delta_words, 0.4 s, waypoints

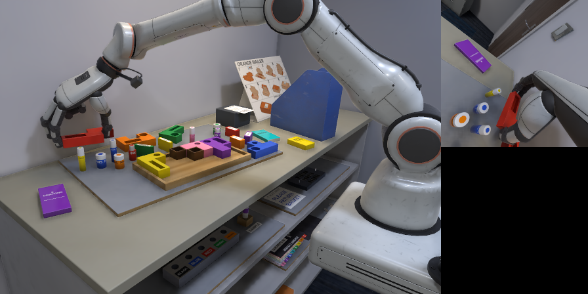R -372 319 877, -15 95 27, -87 0 -50, 100, tips 22 4 177, 33 126 178, 9 126 178, -14 60 80, -31 59 72. Base. Camera 1158, 1 36 93, 100 -3 0

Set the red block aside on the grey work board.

R right 23 up 36 near 39 cw 16 close 15t501527499i499486500m500485498r500500500l501500500 B500500500
